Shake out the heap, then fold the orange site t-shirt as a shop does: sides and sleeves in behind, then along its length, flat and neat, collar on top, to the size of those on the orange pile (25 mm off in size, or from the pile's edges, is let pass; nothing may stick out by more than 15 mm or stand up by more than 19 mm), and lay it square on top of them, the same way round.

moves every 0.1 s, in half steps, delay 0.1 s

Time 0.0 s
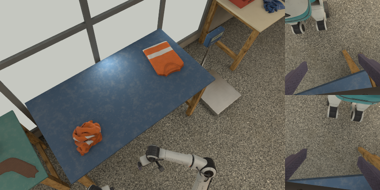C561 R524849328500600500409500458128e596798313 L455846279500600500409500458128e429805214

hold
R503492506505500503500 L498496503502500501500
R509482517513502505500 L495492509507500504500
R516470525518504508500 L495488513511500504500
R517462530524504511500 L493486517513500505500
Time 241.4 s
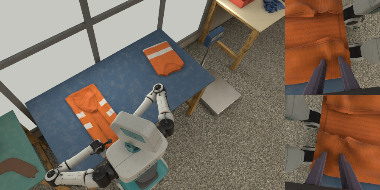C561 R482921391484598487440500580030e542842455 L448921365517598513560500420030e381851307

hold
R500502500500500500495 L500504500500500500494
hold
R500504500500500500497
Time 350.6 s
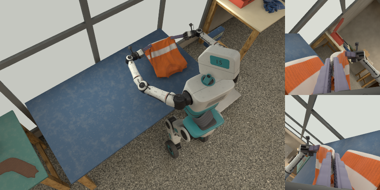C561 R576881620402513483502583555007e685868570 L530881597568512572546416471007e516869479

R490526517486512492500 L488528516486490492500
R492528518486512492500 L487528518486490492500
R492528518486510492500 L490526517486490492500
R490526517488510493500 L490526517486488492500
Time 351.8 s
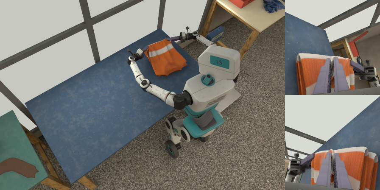C561 R570898629403526500525593526007e679869569 L525898606554525581534406506007e520871484

R497518510488508493500 L494516510490492494500
R494516510490508494500 L495516509490490494500
R495514509491510495500 L494516506490490494500
R496514507491508495500 L494514506491492495500
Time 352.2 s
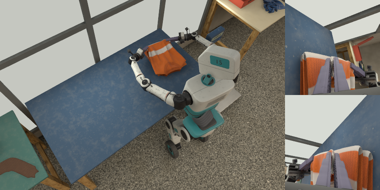C561 R569901631405530504530594517007e678869569 L524901608550529582529406516007e520871485

R498512508491508495500 L496510507491492495500
R497510505491506495500 L496512507491494495500
R500510504493506496500 L495510504493494496500
hold
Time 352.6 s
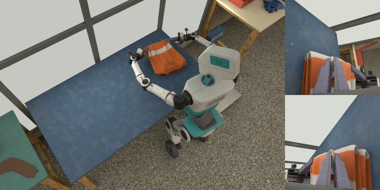C561 R569904632406533506534594509007e677868569 L523903609547532582525406522007e521870486

hold
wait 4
B501500500
B504500500
B507500500
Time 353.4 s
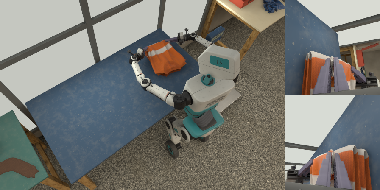C561 R569904633406533507534594509007e677868570 L523904610547532582525406523007e520870486

B507500500
hold
hold
R500498500
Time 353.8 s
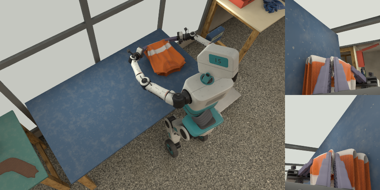C561 R568904635406533506534594509007e676868571 L522904612547532582525406523007e519870488

hold
hold
hold
L500500500
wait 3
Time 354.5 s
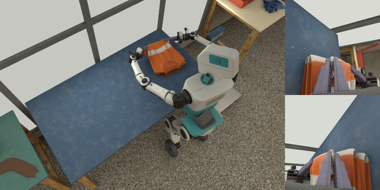C561 R568904635406533506534594509007e676868571 L522904612547532582525406523007e519870488

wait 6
R500500500 L500500500
hold
hold
hold
hold
R499502502 L499502502
R497504505498502499500 L497504505498498499500
R496504507496504500500 L496504507
R496504507 L496504507498496499500
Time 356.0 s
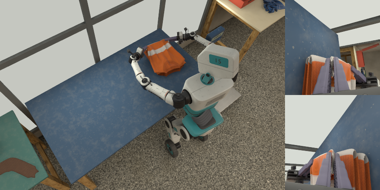C561 R567904635406534507534594508007e674868571 L522904612546533582525406523007e521870489

R497506510497504501500 L495506509497496496500
R495508509497504501500 L493508508497496496500
R496508511497504498500 L495506509497496498500
R495506509497504498500 L492508509497496498500
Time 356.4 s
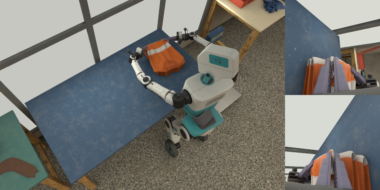C561 R566906637406533508534594505007e671869571 L521906614545533583522406525007e523870491

R495506509496504500500 L492508509499496497500
R497508510496504500500 L497506510499496497500
R495506509498504499500 L495506509497496498500
R497506510498504499500 L493504508497496498500
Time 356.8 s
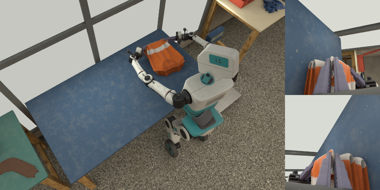C561 R565907639406534510534594502007e667869570 L520907616544533584520406527007e527869495

R498506508497504501500 L495504509
R498504508 L496504507498496499500e542488540
R497502505498502499500 Le529492526
R497500501 L498502499
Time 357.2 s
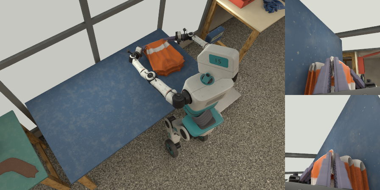C561 R565908640407534511534594500007e664869569 L519908617542534584518406529007e533867501

hold
R502502501
L502500501500500500500
hold
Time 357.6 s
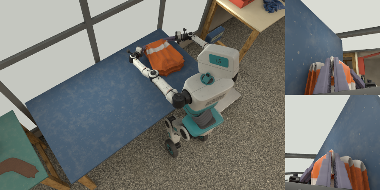C561 R565908640407534511534594499007e664869569 L519908617542534584519406529007e536867503

hold
Le472506480
R501500503500500500509 L497502501500500500509e474504481
L498500499e481504485
